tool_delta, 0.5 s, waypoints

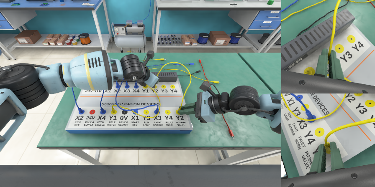R 178 444 266, -64 72 26, 34 -4 94, 11. L 73 423 424, 51 74 44, 65 0 -76, 5. Base. Head 0 51. Camera 1360, 0 78 63, 100 0 0

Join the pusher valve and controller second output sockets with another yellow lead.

R500499500500500500511 L502499497500501500519
